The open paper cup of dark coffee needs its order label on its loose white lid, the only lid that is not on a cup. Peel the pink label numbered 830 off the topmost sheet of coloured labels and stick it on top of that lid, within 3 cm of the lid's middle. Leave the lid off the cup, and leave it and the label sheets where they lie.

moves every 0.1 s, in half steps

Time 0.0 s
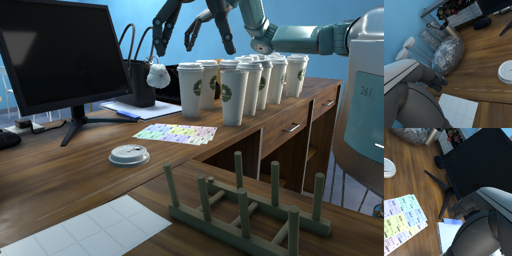C517 R517510477500600500401500487096t515488623i521606624m504606625e573504530 L506506374500600500599500513096t515512623i521394624m504394625e570489324

Lm500501500
R499500498t500506501i500494501m500494500 L500502504499500503500t500496501i500505501m500505500
R498500494500504500500t500511501i500489501m500488500 L500504511499500509500
R497500486500506500500t500511501i500488501m500488500 L499506520500500515500t500496501i500505501m500505500
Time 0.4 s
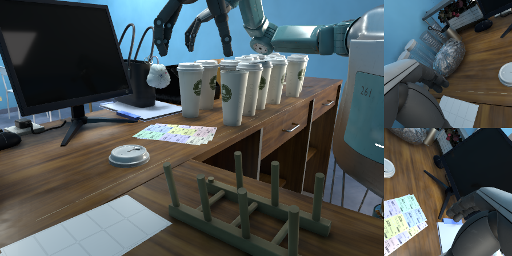C517 R517510476500600500401500489086t515496624i521597626m504598625e572504530 L506507375496600500599504513095t515508624i521399625m504398625e570489324

R494502479500508500500t500512500i500488500m500488500 L498510527497500520500t500493500i500506500m500505500
R492502473501512502500t500512500i500489500m500488500e483486483 L496516538495500521500m500505500
R490506470501516502500t500512500i500489500m500488500e482482481 L493520548497500520500t500495500i500504500m500505500
R488510464501518502500t500512500i500489500m500488500e479486478 L492522555498500522500t500495500i500504500m500505500
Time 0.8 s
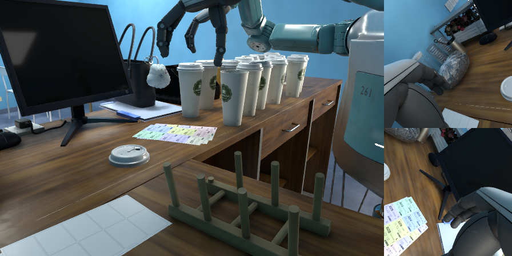C517 R515511470500600500400500499058t515510624i521583626m504583625e568502526 L504510384480598497597520513082t515502624i521405625m504404625e569492326

R486514460499518503500t500511500i500489500m500488500e476486473 L491526559498500522500t500494500i500505500m500505500
R485518463499518503500t500510500i500495500m500495500e480484476 L492530561497500520500t500494500m500505500
R489522466500520500500t500502500i500495500m500495500e479486474 L492532561498500516500t500495500i500504500m500505500
R490528470500520500500t500503500m500497500e482486477 L491534559499500509500t500495500i500505500m500505500
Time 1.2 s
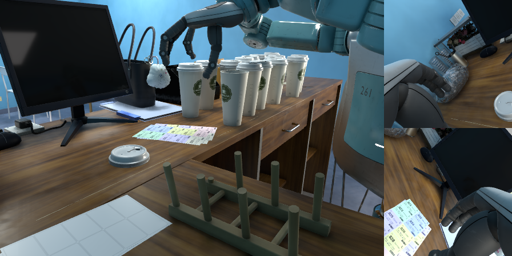C517 R512514463499600500401499511040t515520625i521575626m504575625e564499521 L502515395468595496594532513071t516496624i521410625m504410625e566495333

R490534470501520502500t500503499i500496499m500498499e486486480 L488534556500500504500t500495500i500505500m500505500
R492536475499518503500t501515497i500489498m500495499e486496480 L490536556t500495500i500505500m500505500
R494538479499518503500t500502500i500498500m500499500e486502480 L492536557t500495500i500505500m500505500
R493542483501516502500t501509498i500494499m500496499e490498485 L492538555500506500500t500495500i500505500m500505500
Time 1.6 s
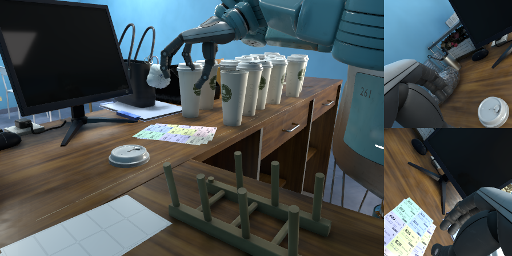C517 R510522458498600500403498525025t516528623i521566625m504570625e560498516 L500523408466594495593534513058t516490624i521417625m504416625e563499344

R495542487500514500500t499494502i500505501m500502501e494498490 L491538553500514500500t500496500i500505500m500505500
R497542488500508500500 L492542550500524500500t500496500i500505500m500505500
R498544490t499493501 L492544550501532502500t500496500i500505500m500505500
R497546493t500497500i500502500 L493546548501534502500t500496500i500505500m500505500
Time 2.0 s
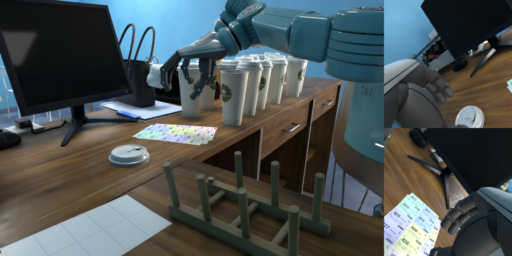C517 R509532455498600501405497532034t515522625i521571625m504572626e559499514 L498533420466594502594534494046t516484624i521424625m504423625e563504349

R498544494 L494546545502534499500t500496500i500505500m500505500
R499544498 L494548545502534499500t500496500i500505500m500505500
R499544498 L494550543500536500500t500496500i500505500m500505500
R499544498 L495548541500536500500t500496500i500505500m500505500e501520504
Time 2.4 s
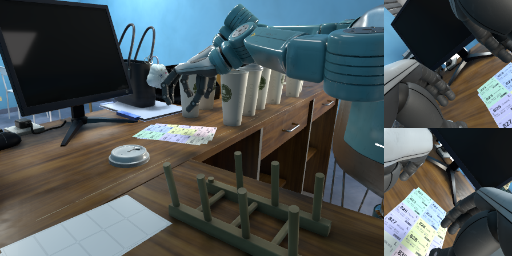C517 R509542454498600501405497532035t515522624i521571625m504572626e559503515 L497544430468594510589534470035t516480624i521430625m504429625e563510350

R499542498 L495546536502534499500t500496500i500505500m500505500e501518504
R500538500 L496544534502534499500t500496500i500505500m500505500e502518506
R500534500 L497542529500534500500t500496500i500505500m500505500
R500530500 L497536525501536502500t499496500i500505500m500505500
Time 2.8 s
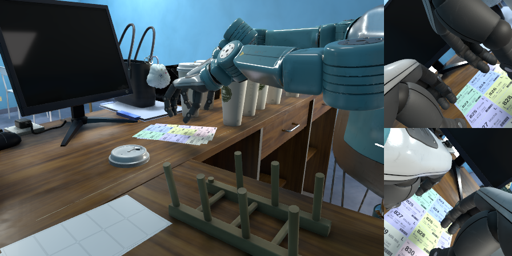C517 R509549454497600501405497532035t515522624i521571625m504572626e559507515 L496552437471594517581533451026t516476624i521435626m504435625e563513352

R500526500 L497532520501536502500t499496500i500506500m500505500
R500522500 L498528516500534500500t500495500i500506500m500505500
R500518500 L499524513500534500500t500495500i500506500m500505500
R500514500 L497516510502530499500t500495500i500506500m500505500
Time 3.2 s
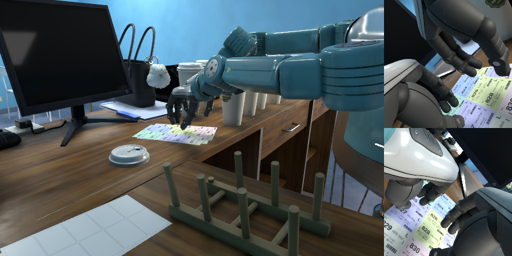C517 R509554454497600501405497531035t515522624i521571625m504572626e560509515 L496559441477594525563534430012t515470624i521443626m504442625e564514353

R500510500 L497510508502526499500t500495500i500506500m500505500
R500506500 L498506505500518500500t500495500i500506500m500505500
Lt500495500m500505500
Lt500495500m500504500
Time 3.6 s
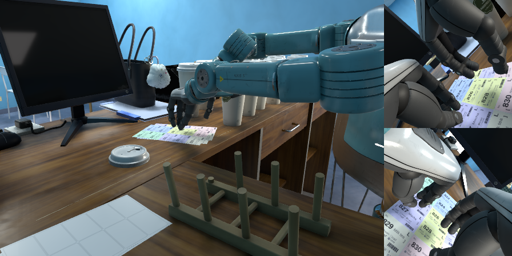C517 R509555454498600501405497532035t515522624i521571625m504572626e560510515 L495560442480594528556534425002t515465624i521448626m505447626e564516356

Lt500495500
Lt500495500
Re498488501 Lt500497500
Re498474501 Lt501489496i500508497m500504498
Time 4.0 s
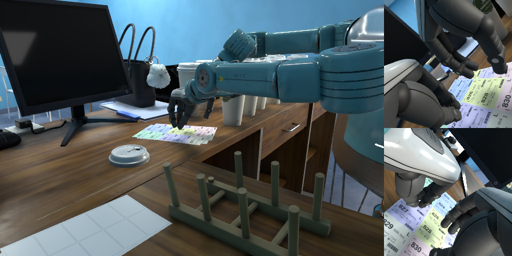C517 R509555454497600501405497532035t515522624i521571625m504572626e560509515 L496560442480594527556534425000t515460625i521449626m505449626e564516355

Re498462501 Lt502481492i499513494m500507496
Re497456499 Lt502479491i498514493
Re499462498 Lt502484494i498511495m500504498
L500500500t502494497i501506498m500501500
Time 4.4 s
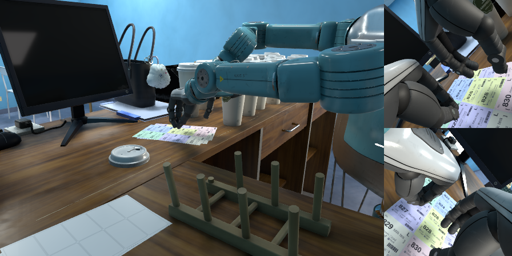C517 R509555454497600501405497532035t515522624i521571625m504572626e559501515 L495559442480594527556534425000t514457624i519449625m504452624e564516355

Lt502500500i504502500m500499501
Lt501501499
Lt500500499
hold
L501500502
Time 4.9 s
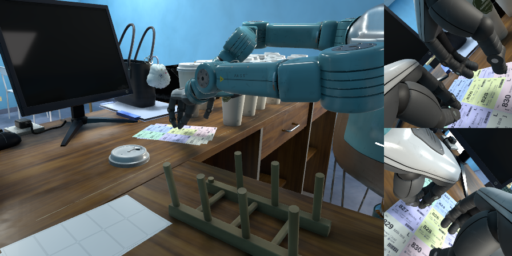C517 R509555454497600501405497532035t515522624i521571625m504572626e559501515 L496560442480594527556534425000t515460623i522450626m504451625e564515356

R501506502 L500506506
R501512502 L499512513t500498500
R501518502 L498520516
R501524502 L499524513t501497500i499502499
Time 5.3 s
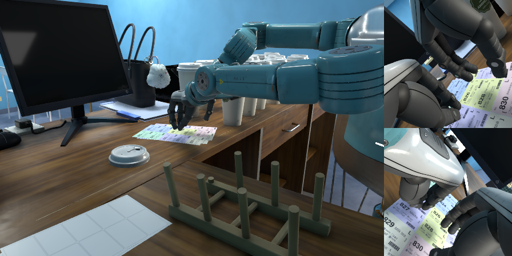C517 R509558454498600501405497532035t515522624i521571625m504572626e559502515 L496562445480594527556534424000t514460624i522450626m504451625e564517359

R501526502 L498522507
R500524500 L499520503
R500522500 L502518499i500502499
R500518500 L503516497
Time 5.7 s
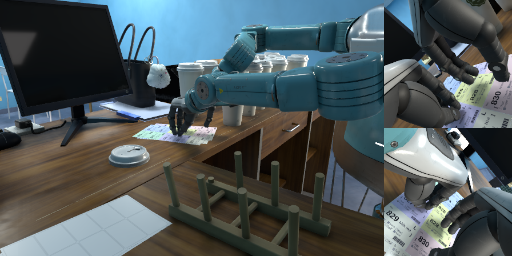C517 R509562455497600501405497532035t515522624i521571625m504572626e559504515 L495566446480594527556534424000t515459624i521449626m504451625e565520361

R500512500 L503518497
R500508500 L503518497t501491496i499510496m500504498
L501518497t503478490i497520492m501509496e499504496
Lt506468482i496528485m501513493
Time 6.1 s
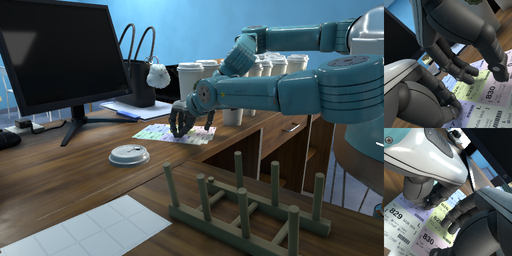C517 R510565454497600501405497532035t515522624i521571625m504572626e559505515 L496568445479594528556535425000t514455622i522450626m504452625e565520360

hold
R498500501 Lt506470483
hold
R497506503500498500500
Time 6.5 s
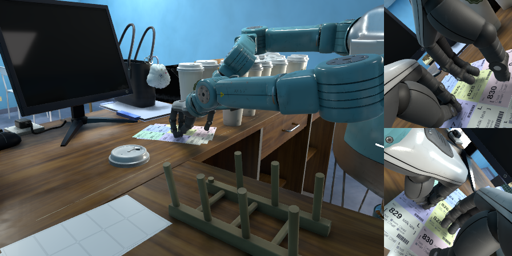C517 R509565455497600501405497532035t515522624i521571625m504572626e559505515 L496568445479594528556535425000t514453622i522453625m505453624e565520360

R494512507499492498500
R494516507499492498500
R497516503
R497512499
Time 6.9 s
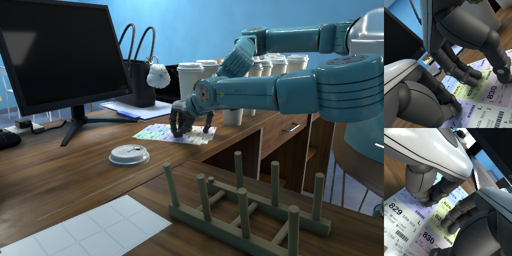C517 R509567456498600501404498528035t515522624i521571625m504572626e560506516 L496568445479594528556535425000t514453622i522453625m505453624e565520360

hold
hold
hold
R498506501t501505500i500496500m500495500
R496506501i500495500m500494500
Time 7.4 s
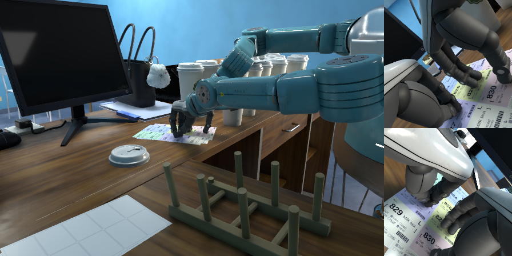C517 R508567455498600500404498527033t514522624i521570625m504570626e560506516 L496568445479594528556535425000t514453622i522453625m505452624e565520360

R493506503m500494500
R491506504t501501500i500495500m500494500
R488506503501500502500i500495500m500494500
R486506503i500495500m500494500
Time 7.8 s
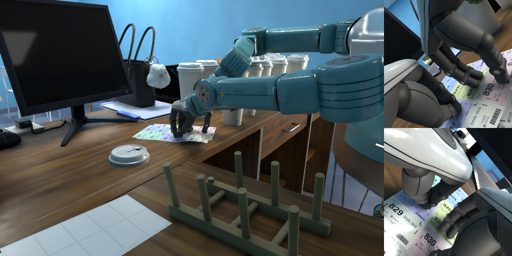C517 R507567456498600500404498527029t514520625i521564625m504563626e560506516 L496568445479594528556535425000t514453622i522453625m505452624e565520360

R489506504501500502500i500495500m500494500
R489506504i500495500m500494500
R489506504501500504500i500495500m500494500
R490506502i500495500m500494500
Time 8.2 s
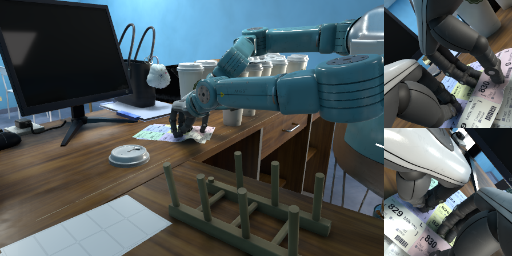C517 R505567456497600501404497527024t514518625i521558625m504556626e560506516 L496568445479594528556535425000t514453622i522453625m505452624e565520360

R493508503i500495500m500494500
R494508502i500494500m500494500
Ri500494499m500494499
Ri500494499
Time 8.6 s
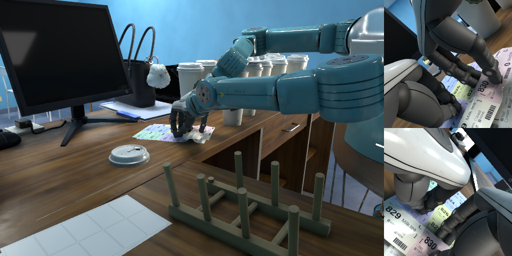C517 R504567457496600501404496527019t514517625i521551625m504551627e560506516 L496568445479594528556535425000t514453622i522453625m505452624e565520360

Rt501509499i500498499m500497498
Rt502516497i499496498m500495497
R498506501t502522496i499493497m501493497
Rt502522496i499492497m501494497
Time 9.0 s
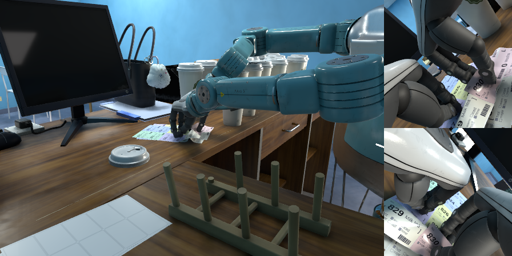C517 R504567457496600501404496527005t515528624i520546624m504548625e560506516 L496568445479594528556535425000t514453622i522453625m505452624e565520360

R498504501499502498500t502517496m501494497
Rt502514496i499492497m500493497
R500504500499500498500t502514496
hold
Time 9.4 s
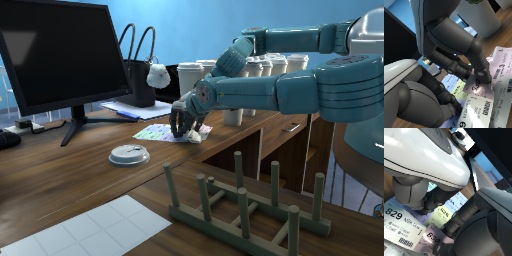C517 R504567456497600500404497527001t514530623i520545624m503547626e560506516 L496568445479594528556535425000t514453622i522453625m505452624e565520360

Rt502515496i500491496
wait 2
R503500501t502516496
R503494501t501513497i497494497m501495497
R501490502t501511498i497495498m501496498
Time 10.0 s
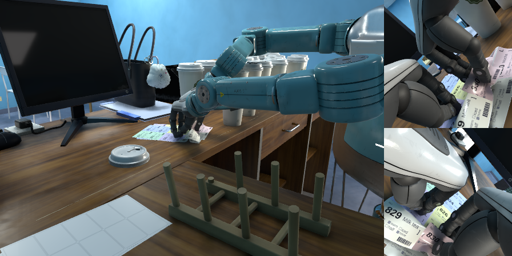C517 R504566457497600500404497527000t515531624i522545624m503547626e560506516 L496568445479594528556535425000t514453622i522453625m505453624e565520360

R501484502t501509498i498496498m501496498e500484500
R501480502t501508498m501496498
R503478503t501507498
R501474504t500506498i499495498m501497498
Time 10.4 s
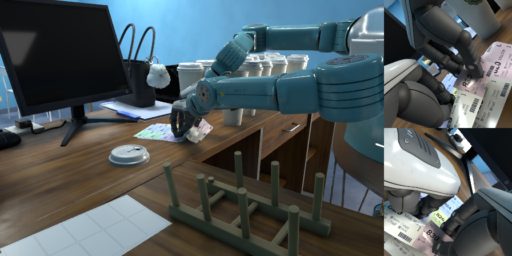C517 R504562457498600500404498527000t516532624i521547625m504547626e560503516 L496568446479594528556535425000t514453622i522453625m505452624e565520360

R500470504t500505499i499495498
R500466506t500503500i499495498
R502464506
R500462504m500498499
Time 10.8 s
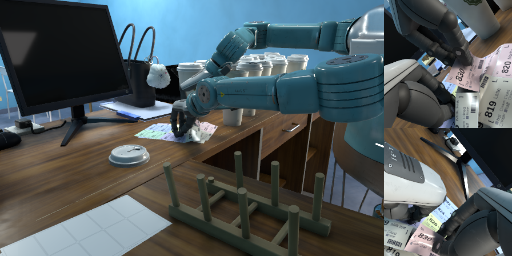C517 R505556458498600500404498528000t516533624i521546624m504546625e561501517 L496568446479594528556535425000t514453622i522453625m505452624e565520360

R499462503
R499464503
R499462503
R499462503
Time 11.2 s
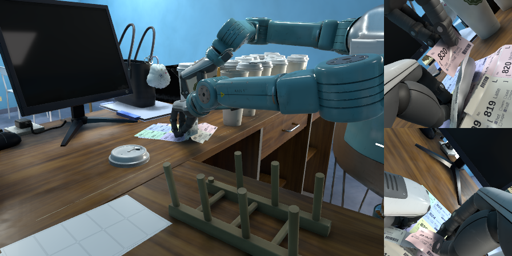C517 R505548458498600500404498527000t516533624i521546624m504546625e562497518 L496568446479594528556535425000t514453622i522453625m505452624e565520360

R499462503
R499464503
R498464501
R499470503
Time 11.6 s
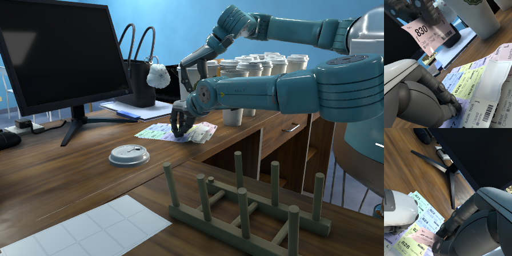C517 R505540459497600500404498527000t516532624i521546624m504545625e562494518 L496568446479594528556535425000t514453622i522453625m505452624e565520360

R499476503
R498482501
R498488501
R498494501
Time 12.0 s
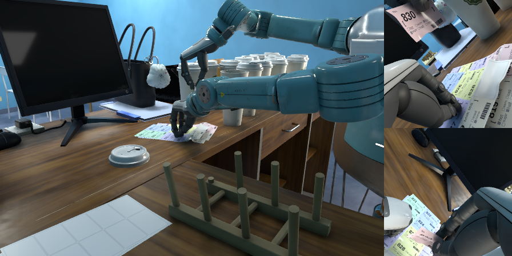C517 R505535459498600500404498527000t516532624i521546624m504545625e563492518 L496568446479594528556535425000t514453622i522453625m505452624e565520360

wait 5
R497502499
hold
R497502499
hold
hold
L499502496
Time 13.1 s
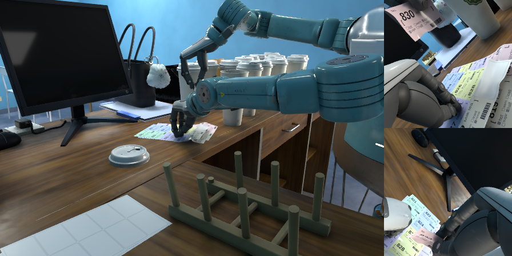C517 R505535459498600500404498527000t516532624i521546624m504545625e562492518 L496568446479594528556535425000t514453622i522453625m505452624e565520360

L497488497
L500476494
R499500498 L506466489m500511493
R494500490500498500500 L518460476
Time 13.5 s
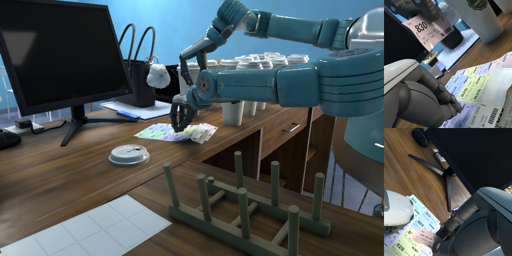C517 R505535459498600500404498527000t516532624i521546624m504545625e562492518 L496564444480594527556534425000t513453622i522453625m505452625e564517357

R484500476501496502500 L529456458
R473500459499492503500 L538452440t507473484i497519488m501509494
R463500444497488503500 L547448428t505480489i499514492m501506496e510464399
R452500427498484505500 L553446421t503485492i498511495m499504498e519462396
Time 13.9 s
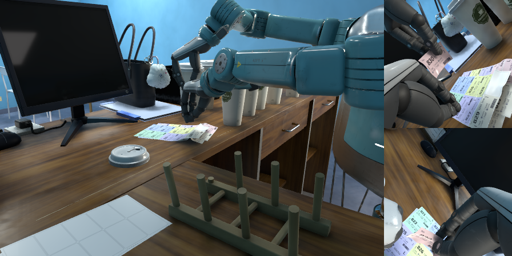C517 R498535449496600499402496521000t516532624i521546624m504545625e558492512 L505552430479594527556535425000t512452621i520452625m504451625e565511339

R445504416498482505500 L554448418t501493496i501507498m497503499
R443508411498480505500 L554450418t502502499i503502500m500499501
R444514413496480506500 L553456421t500507501i501497501m500497502
R444520414496480506500 L551462424
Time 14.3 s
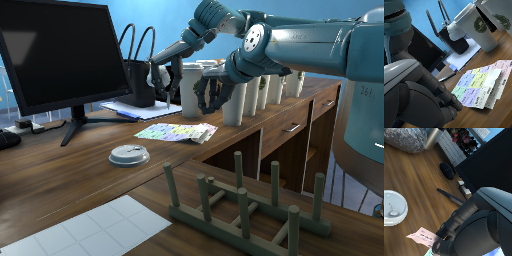C517 R487537432494600497401494508000t516533624i521546624m504545625e551493496 L515543415479594528556535425000t513454621i523452625m503451625e571505319

R443526415496482506500 L548468427i500497501
R445536416496482506500 L544476433i501499500e544478437
R450544423497482508500 L539480441t501495498i500503499m501503498
R459546439498484505500 L530486456t503481491i498513494m501508495
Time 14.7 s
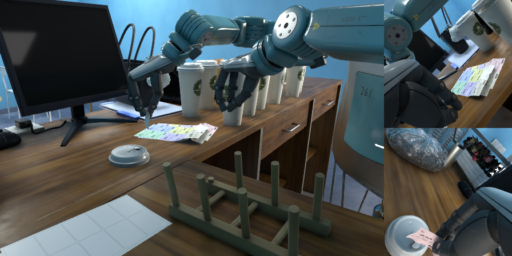C517 R475545413491599493401490494000t516533624i521546624m504545624e547499479 L526536400479594528556535425000t513456621i524451625m503449626e581501305

R467542455498486505500 L520490468t505470483i497520489m502512493
R479534470498490505500 L510496483t504478489i496513493m501509495
R486524482499494503500 Lt501492497i499504499m502504498
R493512492 Lt502502501i503500500m501502499
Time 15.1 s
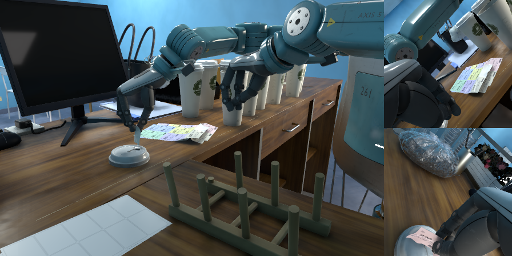C517 R470551407489599492401488487000t516533624i521546624m504545624e547503471 L528536396480594527556534425000t513446617i522456623m502451625e585501301

Lt501509505i504495502m501500500
Lt499513506i501493502m501498501
R500500500
R500502500 Lt498512504
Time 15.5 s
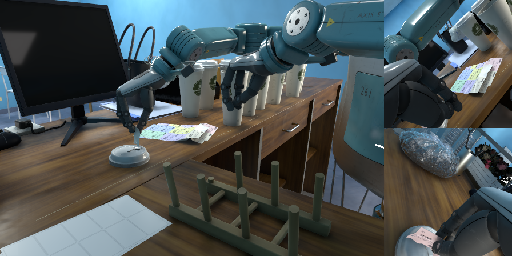C517 R470551407489599492402488487000t516533624i521546624m504545624e547504470 L528536396480594527556534425000t514447618i524453624m503451625e585501301

R497512499 Lt497512504
R494524500 Li502496502
R494526500
R494522500 Lt496512504
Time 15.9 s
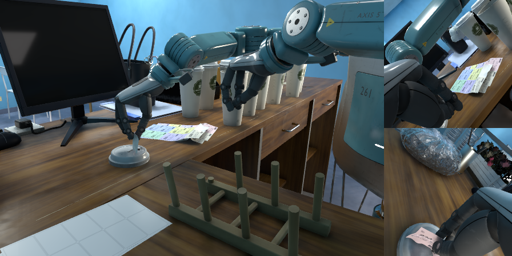C517 R469556407489599492402488487000t516533624i521546624m504545624e547506469 L528536396480594527556534425000t514448618i524452625m503451625e585501301

R493520498 Lt496512503
R491518499 Lt496512503
R488516498 Li502496501
R487516499
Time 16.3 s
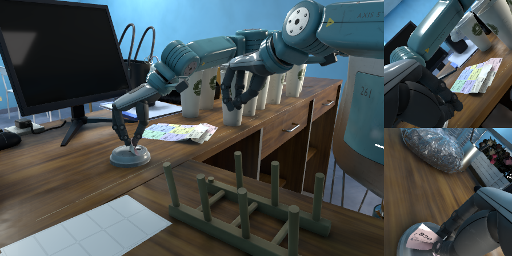C517 R467560407489599492401488487000t516533624i521546624m504545624e547508467 L528536396480594527556534425000t514449617i524453624m503451625e585501301

R488514498 Lt495512504
R491514499
R493516498 Lt495511503i502497501
R496516500
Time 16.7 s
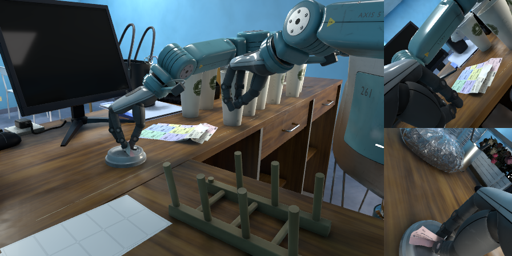C517 R465561406489599492402488487000t516532624i521546624m504545624e548509464 L528536396480594527556534425000t514453619i527448626m504452625e585501301

R498514501
L500500500i499501500
R500506500 Li498502500
Lt498508501i497500500m500499500
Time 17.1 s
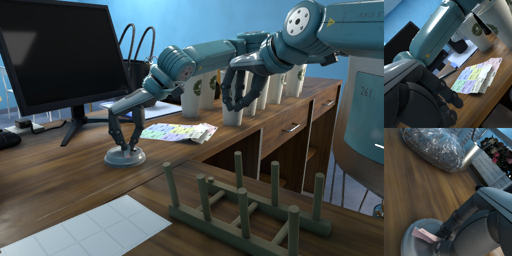C517 R465562406489599492402488487000t516532624i521546624m504545624e548510463 L528536396480594527556534425000t510460621i526449626m503449626e585501301

hold
Rt500502499i500501500m500503501 Lt500505502i498499500
Rt500497500i501512503m499514502 Lt502503502i499498501m500501500
Rt499492500i500520502m500522502 Lt503501502
